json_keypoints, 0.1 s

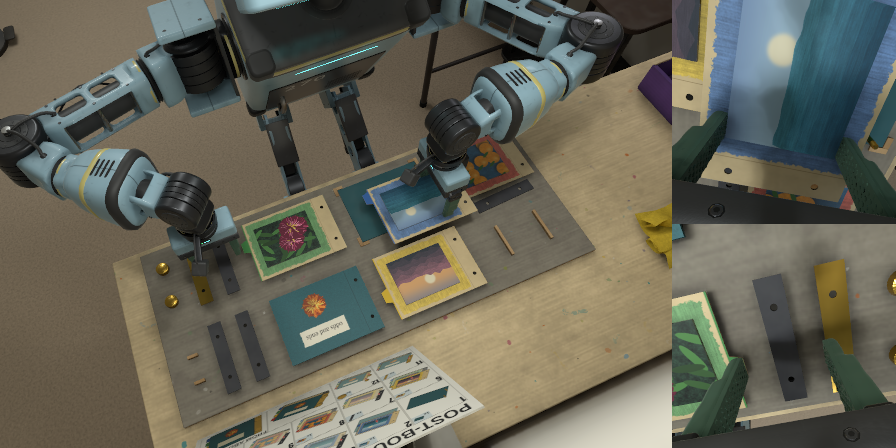R 388 -347 68, 2 0 -100, 1 -100 0, 64. L 433 103 67, 0 0 -100, -100 0 0, 91. Base. Camera 847 -250 954, -43 14 -89, 39 92 -4
{"right": {"points": [385.6, -347.0, 187.9, 387.6, -305.3, 67.8, 388.2, -389.1, 68.0]}, "left": {"points": [432.3, 102.4, 187.4, 377.3, 103.1, 67.2, 488.2, 102.8, 67.6]}, "base": [0.0, 0.0, 0.000]}

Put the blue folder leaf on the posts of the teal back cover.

{"right": {"points": [385.5, -347.2, 187.7, 387.5, -305.5, 67.6, 388.1, -389.3, 67.8]}, "left": {"points": [424.7, 94.1, 186.4, 374.6, 94.7, 66.3, 475.5, 94.4, 66.6]}}
